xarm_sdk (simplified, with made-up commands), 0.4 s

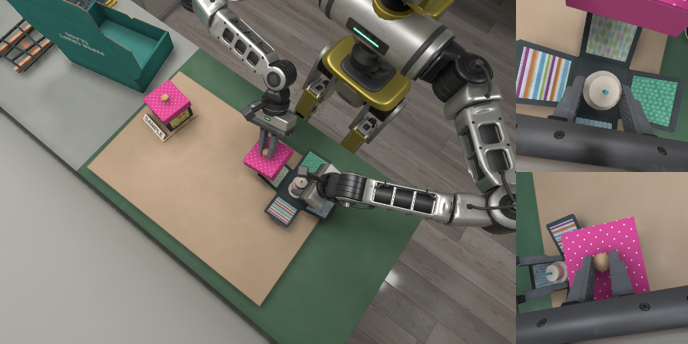R 425 -10 148, 49 31 -82, 15 -95 -27, 19. L 409 113 83, 8 -47 -88, -99 -17 0, 43. Base. Camera 666 181 944, -22 -20 -96, -70 71 1
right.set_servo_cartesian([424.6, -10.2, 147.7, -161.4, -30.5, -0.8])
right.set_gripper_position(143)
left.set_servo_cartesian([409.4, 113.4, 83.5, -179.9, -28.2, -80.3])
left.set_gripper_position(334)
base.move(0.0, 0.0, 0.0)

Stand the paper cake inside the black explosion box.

right.set_servo_cartesian([424.2, -10.7, 144.2, -161.3, -30.6, -0.8])
right.set_gripper_position(3)
left.set_servo_cartesian([408.1, 113.1, 80.3, -179.9, -28.2, -80.8])
left.set_gripper_position(325)
base.move(-0.2, 0.0, 0.0)
